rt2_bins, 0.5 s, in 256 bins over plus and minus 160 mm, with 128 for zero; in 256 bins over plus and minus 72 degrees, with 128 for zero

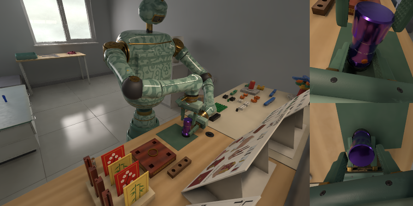R 443 -39 100, 0 0 -100, -99 -14 0, 56. L 442 -39 31, -5 -93 -36, -100 6 -1, 44. Base. Camera 824 -609 533, -67 59 -45, 66 76 1

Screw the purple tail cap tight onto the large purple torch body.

0 128 128 128 128 129 226 125 128 128 128 128 128 128 176 128 128 128
